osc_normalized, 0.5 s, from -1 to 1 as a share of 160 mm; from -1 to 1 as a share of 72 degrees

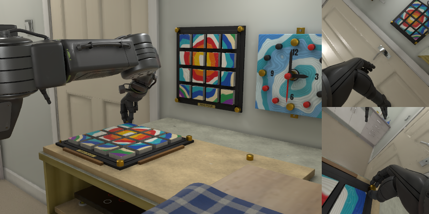R 605 89 43, 0 0 -100, 26 96 0, 13, tips 13 26 105, 20 51 106, 5 53 105, -8 34 55, -18 33 50. L 500 380 129, 71 0 -71, -71 0 -71, 81, tips 13 10 103, 18 -89 104, 3 -90 105, -11 -90 102, -24 -88 86. Base. Camera -187 -801 344, 72 66 -21, 68 -74 -1

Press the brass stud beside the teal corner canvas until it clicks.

[0.000, 0.003, 0.024, 0.000, 0.000, 0.000, 1.00, 0.000, 0.000, 0.000, 0.000, 0.000, 0.000, 0.000, 0.000, 0.000, 0.000, 0.006, -0.014, 0.004, 0.006, -0.019, 0.000, 0.000, 0.000, 0.000, 0.000, 0.000, -1.00, 0.000, 0.000, 0.000, 0.000, 0.000, 0.000, 0.000, 0.000, 0.000, 0.000, 0.000, 0.000, 0.000, 0.000, 0.000, 0.000, 0.000, 0.000]
